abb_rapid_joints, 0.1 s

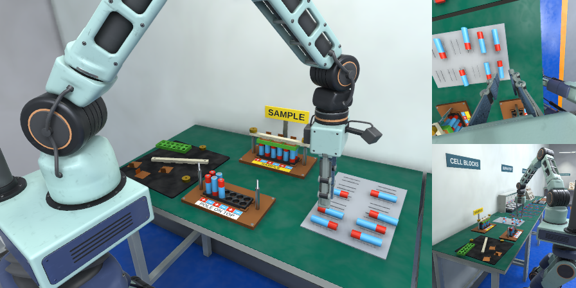R joints 56 37 18 103 -18 41 -127, 400 -347 885, 1 -5 -100, -99 -16 0, 29. Torso joints 354. Base. Camera -180 -523 1300, 68 59 -44, 63 -78 -6
MoveAbsJ [55.9,36.7,17.7,102.6,-18.4,41.3,-127.2], vmax, fine, tool0;
g_MoveTo 28.5;
Set_torso [353.8];
Set_base [0.0,0.0,0.0];

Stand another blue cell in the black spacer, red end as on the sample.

MoveAbsJ [46.5,39.0,6.8,104.0,-28.4,29.3,-114.4], vmax, fine, tool0;
Set_base [0.0,0.2,0.0];
